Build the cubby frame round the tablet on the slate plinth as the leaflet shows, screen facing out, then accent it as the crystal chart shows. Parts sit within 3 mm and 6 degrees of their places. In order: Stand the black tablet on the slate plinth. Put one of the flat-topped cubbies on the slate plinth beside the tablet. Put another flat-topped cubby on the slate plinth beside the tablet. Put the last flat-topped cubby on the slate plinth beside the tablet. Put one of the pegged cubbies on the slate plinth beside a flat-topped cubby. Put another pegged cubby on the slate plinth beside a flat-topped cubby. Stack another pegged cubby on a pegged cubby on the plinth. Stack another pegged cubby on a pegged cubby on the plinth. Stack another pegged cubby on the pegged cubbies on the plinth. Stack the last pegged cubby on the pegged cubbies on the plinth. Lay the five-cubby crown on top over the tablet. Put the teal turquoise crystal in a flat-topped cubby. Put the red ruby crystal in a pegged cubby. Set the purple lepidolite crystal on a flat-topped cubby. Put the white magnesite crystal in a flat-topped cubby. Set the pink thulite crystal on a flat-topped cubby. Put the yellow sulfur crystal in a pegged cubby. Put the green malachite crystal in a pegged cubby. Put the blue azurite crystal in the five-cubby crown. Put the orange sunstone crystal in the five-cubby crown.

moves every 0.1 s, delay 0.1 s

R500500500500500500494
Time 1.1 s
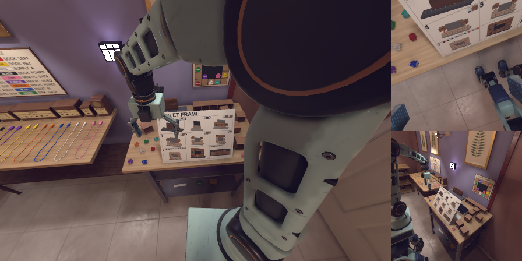C549 R463603333500600500600500498138e520503273

R500495508501497500500
R501488521502491500483
R502482535504485501500
R503480546506479501478
R503482553507474502500
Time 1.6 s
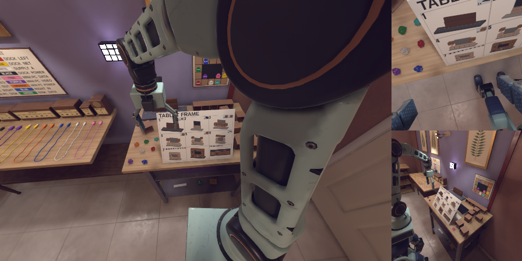C549 R463598344499600504599500514118e519504276

R502486558508472503477
R503492559508472503500
R503496559508471504482
R502500556507474504500
R502504551506479504500
